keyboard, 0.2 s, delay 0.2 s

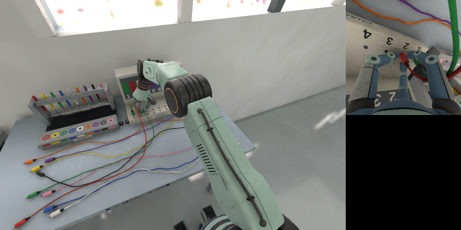R -188 562 566, -27 96 -12, -92 -29 -25, 20, tips 0 -19 146, 16 9 146, -16 9 146. Base. Camera 631, 0 73 69, 100 0 0

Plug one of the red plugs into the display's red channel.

> a1 r10 i3 l6 z4
